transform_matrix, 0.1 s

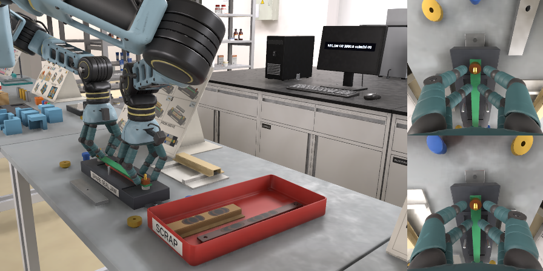R 354 -106 910, 0 7 -100, -100 2 0, 26, tips 19 -21 131, 19 21 131, -19 12 129, -19 -12 129. L 353 101 910, 0 -7 -100, 100 -2 0, 26, tips 18 21 131, 19 -21 131, -19 -12 128, -19 12 128. Base. Camera -53 -843 1232, 60 75 -27, 78 -62 0
right matrix: -0.021 -1.000 0.002 0.354 -0.997 0.021 0.072 -0.106 -0.072 0.000 -0.997 0.910; gripper: 0.026; thumb: 0.019 -0.021 0.131; index: 0.019 0.021 0.131; middle: -0.019 0.012 0.129; ring: -0.019 -0.012 0.129
left matrix: 0.016 1.000 -0.004 0.353 0.997 -0.016 -0.070 0.101 -0.070 -0.003 -0.998 0.910; gripper: 0.026; thumb: 0.018 0.021 0.131; index: 0.019 -0.021 0.131; middle: -0.019 -0.012 0.128; ring: -0.019 0.012 0.128
base: 0.000 0.000 0.000

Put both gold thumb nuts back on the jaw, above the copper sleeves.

right matrix: -0.020 -1.000 0.001 0.348 -0.997 0.020 0.071 -0.112 -0.071 0.000 -0.997 0.935; gripper: 0.038; thumb: 0.019 -0.027 0.131; index: 0.019 0.026 0.131; middle: -0.019 0.026 0.131; ring: -0.019 -0.026 0.131
left matrix: 0.016 1.000 -0.005 0.347 0.998 -0.016 -0.061 0.108 -0.062 -0.004 -0.998 0.936; gripper: 0.037; thumb: 0.018 0.026 0.131; index: 0.019 -0.027 0.131; middle: -0.019 -0.025 0.130; ring: -0.019 0.025 0.130
